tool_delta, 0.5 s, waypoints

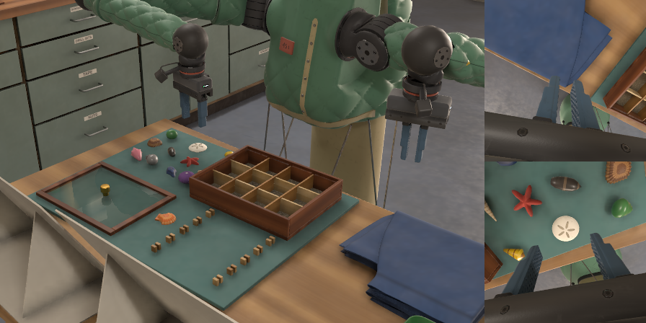R -127 720 1572, 0 100 0, -64 0 76, 62. L 327 591 1123, 0 100 0, -92 0 40, 16. Base. Camera 822, 0 48 88, 100 0 0

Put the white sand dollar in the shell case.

R492499583500501501500 L500500500 B500500500
